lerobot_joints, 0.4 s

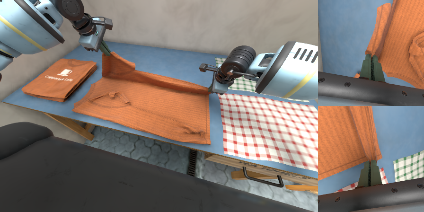R joints 126 30 -103 91 -105 69 -23, 628 -141 871, 37 1 -93, 93 -1 37, 3. L joints 119 58 -73 92 76 -85 -57, 623 378 992, 42 0 -91, -91 0 -42, 4. Torso joints 362. Base. Head 14 54. Camera 200 18 1253, 56 14 -81, 25 -97 0
{"right_j1.pos": 126.3, "right_j2.pos": 29.6, "right_j3.pos": -103.4, "right_j4.pos": 91.2, "right_j5.pos": -105.0, "right_j6.pos": 69.1, "right_j7.pos": -23.5, "right_grip.pos": 2, "left_j1.pos": 118.7, "left_j2.pos": 57.6, "left_j3.pos": -72.6, "left_j4.pos": 91.7, "left_j5.pos": 76.0, "left_j6.pos": -85.3, "left_j7.pos": -57.2, "left_grip.pos": 3, "t1.pos": 361.7, "forward.pos": 0.0, "left.pos": 0.0, "turn_left.pos": 0.0, "pan.pos": 14.3, "tilt.pos": 54.5}

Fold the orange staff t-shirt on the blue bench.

{"right_j1.pos": 126.3, "right_j2.pos": 29.6, "right_j3.pos": -103.4, "right_j4.pos": 91.2, "right_j5.pos": -105.1, "right_j6.pos": 69.1, "right_j7.pos": -23.4, "right_grip.pos": 5, "left_j1.pos": 118.7, "left_j2.pos": 57.6, "left_j3.pos": -72.6, "left_j4.pos": 91.7, "left_j5.pos": 76.0, "left_j6.pos": -85.2, "left_j7.pos": -57.1, "left_grip.pos": 0, "t1.pos": 361.7, "forward.pos": 0.2, "left.pos": 0.0, "turn_left.pos": 0.0, "pan.pos": 14.3, "tilt.pos": 54.3}
